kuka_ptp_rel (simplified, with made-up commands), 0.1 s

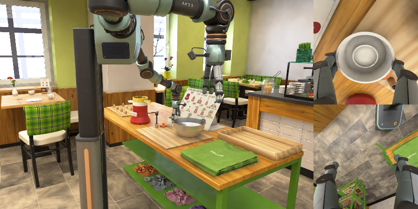R joints -3 93 119 91 -86 -61, 392 -430 440, 0 0 -100, 0 100 0, 126, tips 0 -75 146, 12 74 147, -12 74 147. L joints 12 42 40 46 -65 35, 366 625 65, 0 0 -100, -36 -93 0, 114, tips 0 65 147, 12 -66 147, -12 -66 147. Torso joints 932. Base. Camera 215 -1165 562, 0 98 -21, 100 0 0

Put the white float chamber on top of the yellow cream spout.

R: PTP_REL {A1 0.03, A2 -0.05, A3 0.01, A4 -0.03, A5 -0.05, A6 0.01}
L: PTP_REL {A1 -1.04, A2 0.89, A3 2.28, A4 0.69, A5 -1.14, A6 1.10}
L: GRIP(98.9)
